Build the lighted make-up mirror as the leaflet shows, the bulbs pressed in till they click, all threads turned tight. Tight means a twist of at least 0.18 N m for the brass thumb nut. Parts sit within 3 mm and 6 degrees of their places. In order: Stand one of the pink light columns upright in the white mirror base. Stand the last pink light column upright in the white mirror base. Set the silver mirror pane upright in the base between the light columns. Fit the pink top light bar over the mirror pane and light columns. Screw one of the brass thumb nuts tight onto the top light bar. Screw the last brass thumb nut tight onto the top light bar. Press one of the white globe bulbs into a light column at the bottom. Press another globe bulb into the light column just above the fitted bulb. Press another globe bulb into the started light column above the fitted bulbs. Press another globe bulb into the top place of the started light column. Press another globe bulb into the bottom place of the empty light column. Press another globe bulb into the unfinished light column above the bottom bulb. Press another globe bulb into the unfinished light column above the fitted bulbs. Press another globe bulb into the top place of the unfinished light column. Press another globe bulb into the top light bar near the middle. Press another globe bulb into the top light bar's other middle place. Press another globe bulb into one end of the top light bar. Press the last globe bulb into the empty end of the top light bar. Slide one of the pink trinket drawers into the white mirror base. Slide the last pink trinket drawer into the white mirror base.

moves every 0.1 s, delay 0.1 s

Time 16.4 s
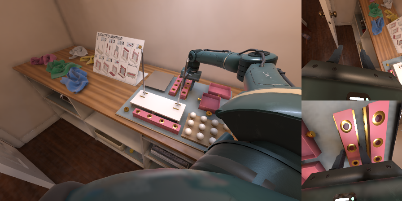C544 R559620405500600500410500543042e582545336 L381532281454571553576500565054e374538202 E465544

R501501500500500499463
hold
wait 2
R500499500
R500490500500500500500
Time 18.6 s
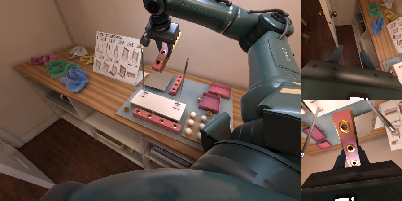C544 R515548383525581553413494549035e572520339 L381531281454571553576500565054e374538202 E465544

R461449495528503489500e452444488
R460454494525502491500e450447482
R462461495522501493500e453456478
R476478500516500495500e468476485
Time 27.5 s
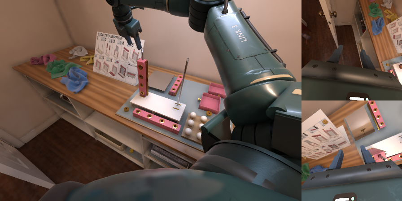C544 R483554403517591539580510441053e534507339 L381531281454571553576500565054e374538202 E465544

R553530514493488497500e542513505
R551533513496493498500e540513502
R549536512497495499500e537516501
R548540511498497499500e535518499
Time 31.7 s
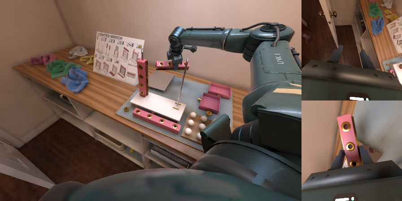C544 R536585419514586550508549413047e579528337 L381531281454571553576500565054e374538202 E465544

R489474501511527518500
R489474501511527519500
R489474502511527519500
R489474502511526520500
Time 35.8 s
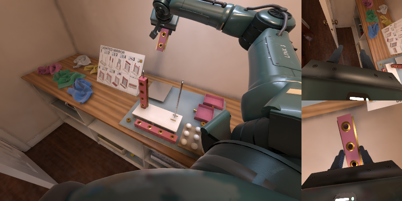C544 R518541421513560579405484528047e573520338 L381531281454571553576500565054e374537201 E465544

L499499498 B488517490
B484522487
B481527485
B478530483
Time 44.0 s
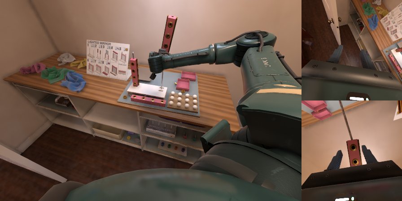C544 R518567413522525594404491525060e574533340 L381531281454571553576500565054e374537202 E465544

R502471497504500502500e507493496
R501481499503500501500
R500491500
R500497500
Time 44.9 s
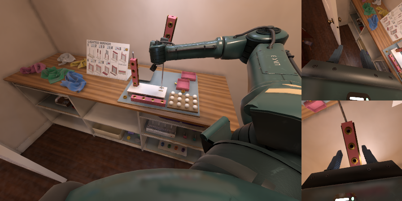C544 R519555412522520596404487524060e578530338 L381531281454571553576500565054e374537202 E465544

R503503513500500501500
R503502513501500501500
R503502512
R502502510
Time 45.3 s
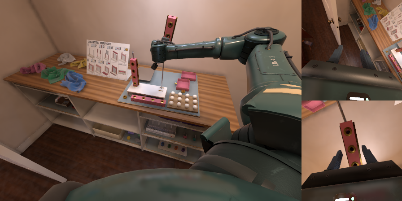C544 R520556418522519596404486525060e577531338 L381531281454571553576500565054e374537202 E465544

R501501506
hold
hold
R500500499500500500460
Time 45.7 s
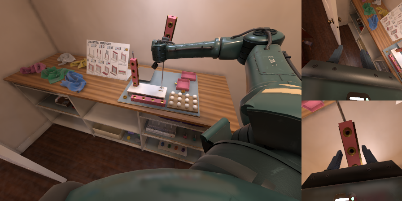C544 R521557420522519596404486525060e577531339 L381531281454571553576500565054e374537202 E465544

R500500500500500500460
R500500500500500500460
R500500500500500500460
R500500500500500500463
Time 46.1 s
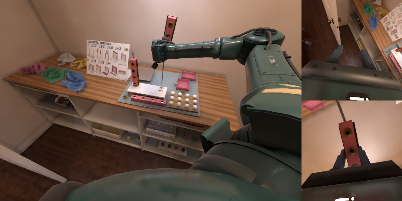C544 R521557420522519596404486524036e577531339 L381531281454571553576500565054e374537202 E465544

hold
hold
R499500502497500498500
R498499504493500496500
R497499505492500495500
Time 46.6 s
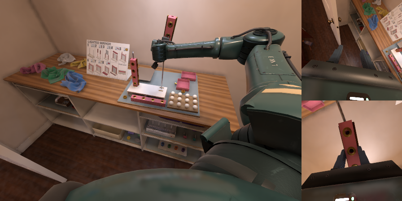C544 R520557420522521595404487525035e576531339 L381531281454571553576500565054e374537202 E465544

R497498505492500496500
R498497505492500496500
R498497504493500496500
R498498502
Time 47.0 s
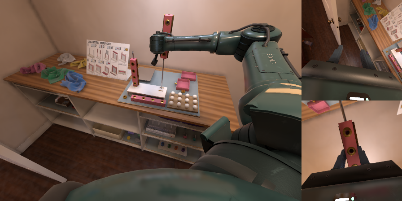C544 R519556422524532592403497526035e573529340 L381531281454571553576500565054e374537202 E465544

hold
R500499500
hold
hold
R500501500e501496499
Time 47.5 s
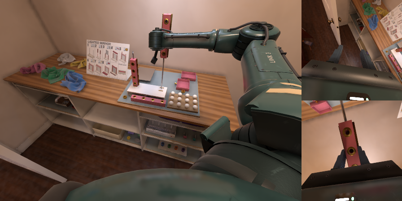C544 R519556423524534591403500526035e572528340 L381531281454571553576500565054e374537202 E465544

R500502501
R499502501
R499504501
R500505501
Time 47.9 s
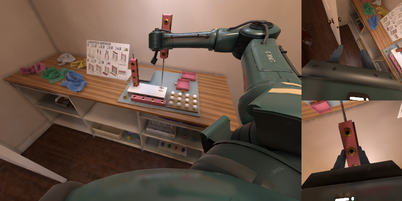C544 R519556423525534591403500526035e572527340 L381531281454571553576500565054e374537202 E465544

R500507500499499500500
R500509500
R500511501
hold
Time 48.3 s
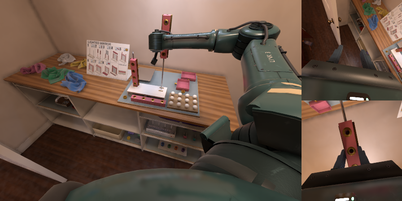C544 R519556423524532591403500526035e572528341 L381531281454571553576500565054e374537202 E465544

hold
hold
R500504500498500500500
R499498499499500499500
R498497497500500499500
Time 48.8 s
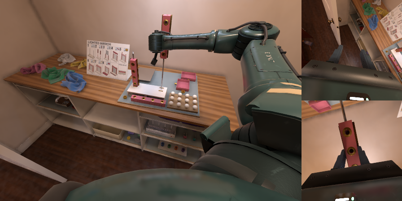C544 R519556423524532592403500526035e572528341 L381531281454571553576500565054e374537202 E465544

R498497496502500499500
R498499498
R499502499
R500504500
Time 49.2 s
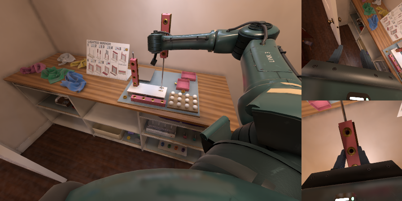C544 R518556422525530592403502526035e572528340 L381531281454571553576500565054e374537202 E465544

R501506500498500501500
R501507501
R501510501498500501500
hold
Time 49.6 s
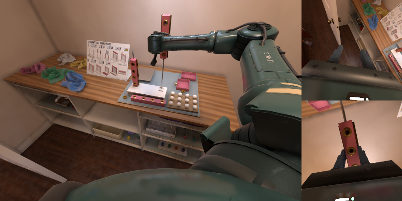C544 R518557423525530592403501526035e572528341 L381531281454571553576500565054e374537202 E465544

hold
R499504501498500499500
R497498501498500497500
R496497500499500496500
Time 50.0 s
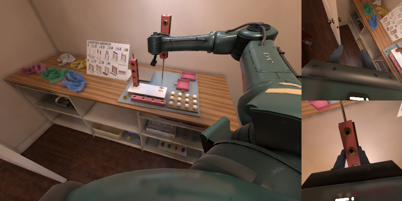C544 R518556423525529592403502526035e571528341 L381531281454571553576500565054e374537202 E465544

R496495498502499497500
R497498498
R498501499
R498503500
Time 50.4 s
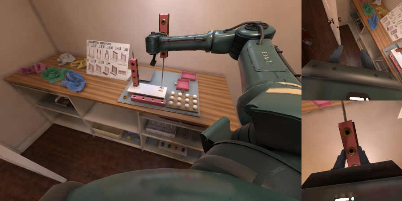C544 R517556422527528592404506526035e570528341 L381531281454571553576500565054e373537202 E465544

R499505500499500501500
R501506501498500503500
R502506501498499504500
R501504501499499503500
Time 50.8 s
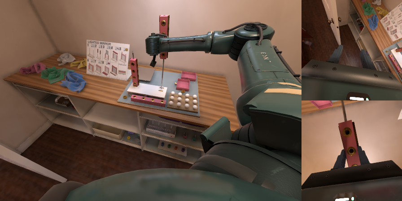C544 R518557422527529592404505526035e570528341 L381531281454571553576500565054e374537202 E465544

hold
R500500500500500501500
hold
R500500500
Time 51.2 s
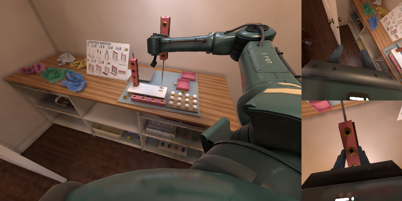C544 R518559423525531592403503526035e571529341 L381531281454571553576500565054e374537202 E465544

R501505501499500502500e500499500
R502511502498500503500e502499499
R502518502
R501524501500500501500
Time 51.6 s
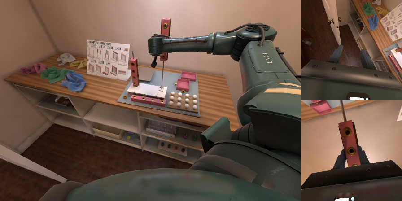C544 R519561423524533591403501525035e572529340 L381531281454571553576500565054e374537202 E465544

R500532500
R500539500
R500545500e491514504
R500548500e488514505
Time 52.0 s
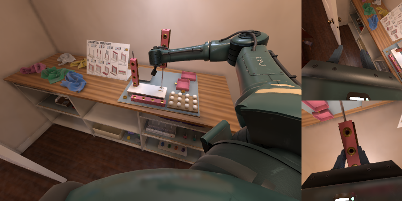C544 R519575423524534591403500525035e570534342 L381531281454571553576500565054e374537202 E465544

R500547500
R500548500
R500548500
R500547500e483519503
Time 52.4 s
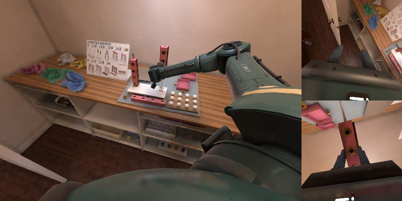C544 R519596423524534591403500525036e565542343 L381531281454571553576500565054e374537202 E465544

R500542500
R499533500
R500525500499500500500
R500516500
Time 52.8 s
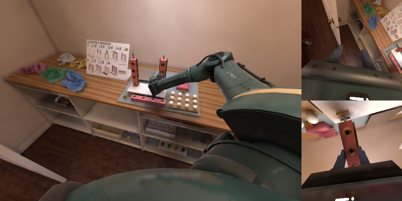C544 R519614423524533591403500525036e558550344 L381531281454571553576500565054e374537202 E465544

R500507500
hold
R500502500
hold
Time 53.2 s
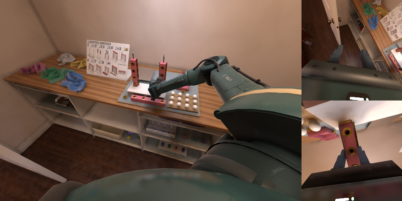C544 R519618423524534591403500525035e556552344 L381531281454571553576500565054e374537202 E465544

R500502500500500500515
hold
hold
hold
R499499498
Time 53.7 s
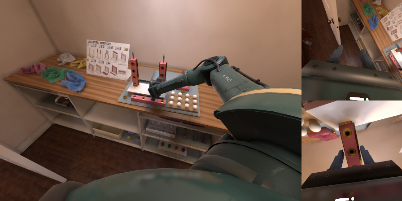C544 R519618423524534591403500525050e556552344 L381531281454571553576500565054e374537202 E465544

R498497493
R497495487
R495493481
R494491479
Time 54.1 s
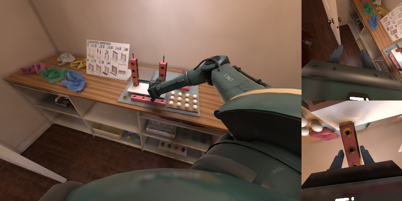C544 R518617420524534591403500525050e558552344 L381531281454571553576500565054e374537202 E465544

R495492482e504493500
R497495487e499496501
R498498493
hold
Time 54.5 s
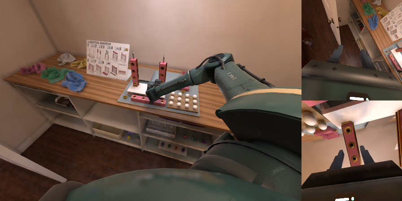C544 R516614412524534591403500525050e559550344 L381531281454571553576500565054e374537202 E465544

hold
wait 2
R499499499
R498496496499500501500e504501499
R496492494498501501500e507502498
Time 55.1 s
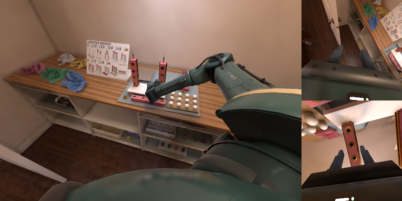C544 R515614411524534591403500525050e559550344 L381531281454571553576500565054e374537201 E465544

R495489493497501501500e510504497
R494484491496500502500e511503497
R495477491497500502500e514502496
R496472491497500502500e515503495
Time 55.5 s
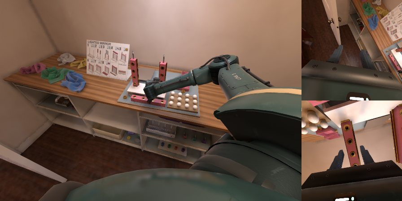C544 R513609408524538589403499526050e564550342 L381531281454571553576500565054e374537201 E465544

R499467491e517503494
R502461492499500501500e516502494
R506455492499500501500e518501493
R509452492e519501492
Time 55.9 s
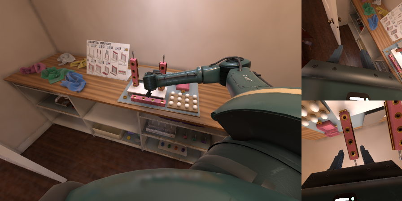C544 R513594404523542588404498526050e571551340 L381531281454571553576500565054e374537202 E465544

R513451492502500500500e517500492
R515452492503500499500e517499492
R517453491503500498500e517498492
R517457491503499498500e516497492
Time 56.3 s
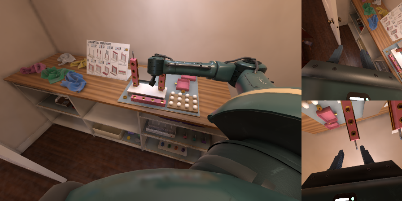C544 R518573401523541588403498526050e579551337 L381531281454571553576500565054e374537202 E465544

R516462491503500498500e514498493
R514468492503500498500e509497495
R511476493503500498500e507497496
R508483495e505498497
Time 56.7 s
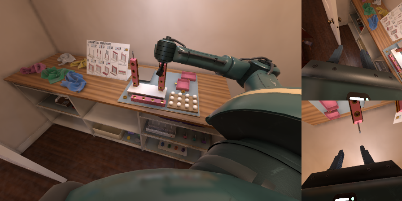C544 R525556397523536590403499525050e585550334 L381531281454571553576500565054e374537202 E465544

R505491497501501499500
hold
R499500500501500500500
hold
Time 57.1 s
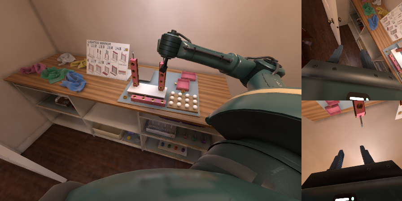C544 R527551395524534591403500526050e586549333 L381531281454571553576500565054e374537202 E465544

hold
B501500500
B507500500
B518500500
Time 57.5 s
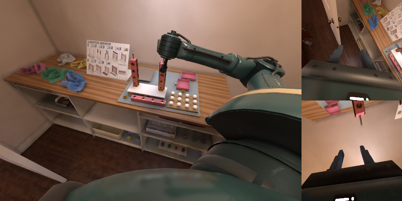C544 R527551395524534591403500525050e586549333 L381531281454571553576500565054e374537202 E465544

R499501502 B530500500
B541500500
B549500500
B556500500
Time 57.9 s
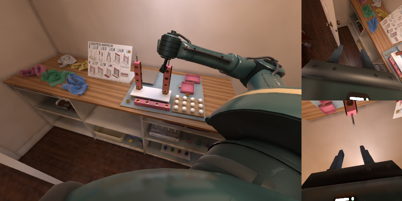C544 R527551395524534591403500525050e588549331 L381531281454571553576500565054e375537199 E465544

B561500500
B564500499
B566500499
B565500500
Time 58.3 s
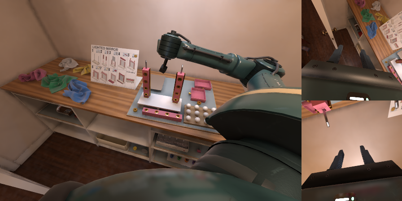C544 R527551395524534591403500525050e588549330 L381531281454571553576500565054e376537198 E465544

B562500500
B556500500
B550500500
B542500500
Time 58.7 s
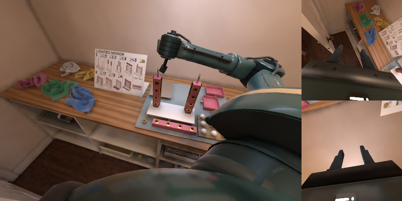C544 R527551395524534591403500526050e588549330 L381531281454572553576500565054e375537199 E465544

B532500500
B521500500
B510500500
hold
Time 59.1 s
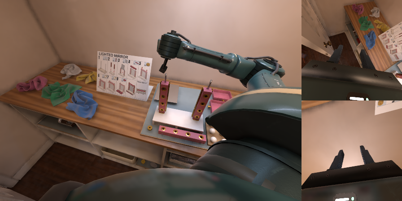C544 R527551395524534591403500526050e587549332 L381531281454572553576500565054e374537201 E465544

hold
R493504502498498493540 B500500500
R483509505496496484540
R474513508493494476540
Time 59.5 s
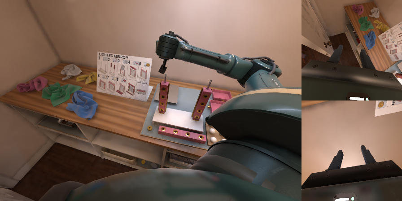C544 R525552396525534591403508523060e585550334 L381531281454571553576500565054e373537202 E465544

R469515509492493470540
R467517509491492467536
R467518509490492466500
R469517509490492466500
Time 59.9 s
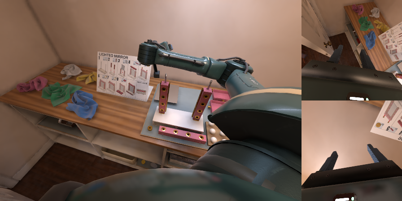C544 R511559400530533590415553510096e570553340 L381531281454571553576500565054e374537202 E465544

R472517508489492467500e468495509
R475517506489492467500
R477516506488492467500
R480517506487493468500
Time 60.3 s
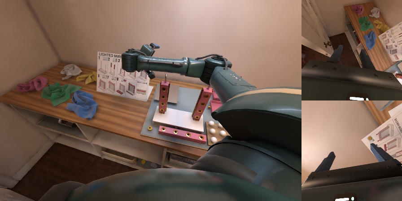C544 R499567403536530588453588490110e555552344 L381531281454571553576500565054e374537202 E465544

R482517505487493468500
R484517504487493468500
R486517504486493467500
R489517503485494468500
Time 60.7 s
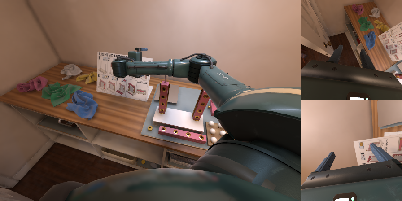C544 R492574405542527587501595469110e544551345 L381531281454571553576500565054e374537202 E465544

R490517502485494468500e479496499
R492518501485494468500e479495499
R495518501484494468500e482499498
R497518501483494469500e486502497
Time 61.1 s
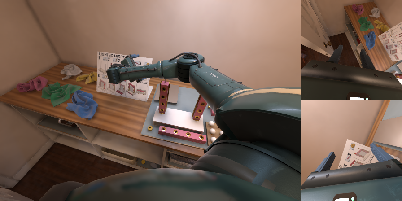C544 R488582406547525585548573452110e534550344 L381531281454571553576500565054e374537202 E465544

R499520500483495469500e484501497
R501520499483495469500e486502497
R502520499482495469500
R505521498482496470500
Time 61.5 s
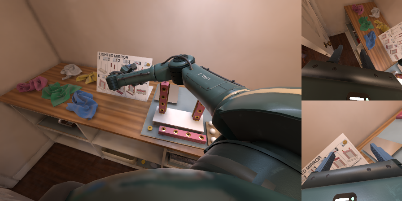C544 R488590406552522582577529443110e527551343 L381531281454571553576500565054e374537202 E465544

R506522497481496470500
R508523497481496470500
R510524496480496470500
R512525496480496470500
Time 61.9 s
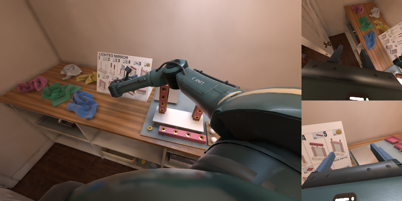C544 R491600405558519579581475447110e523554341 L381531281454571553576500565054e374537202 E465544

R513525496480497471500
R515526495479497471500
R516527494478497472500
R518529494478498472500e495511495
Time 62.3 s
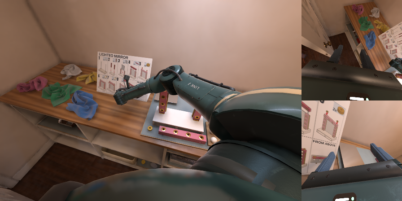C544 R497612403562517577561428466110e521559339 L381531281454571553576500565054e374537202 E465544

R519529494478498472500
R520529493479498473500
R519528493480498475500
R515522495484499481500
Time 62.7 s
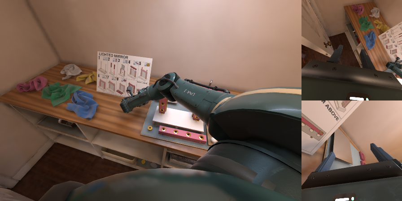C544 R506624400566513574525403495110e519564337 L381531281454571553576500565054e374537202 E465544

R509514497489500487500
R504507499
R501502499498500498500
hold
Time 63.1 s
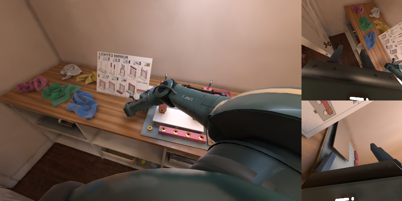C544 R509630399568512572508401509110e518570334 L381531281454571553576500565054e374537202 E465544

hold
hold
R503504504501499501500
R506508507
R509506508
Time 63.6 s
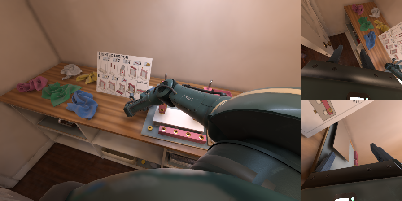C544 R510630400568512572508401509110e519570334 L381531281454571553576500565054e374537202 E465544

R509503509500499500500e507505500
R510501510
R510500510
R509500510
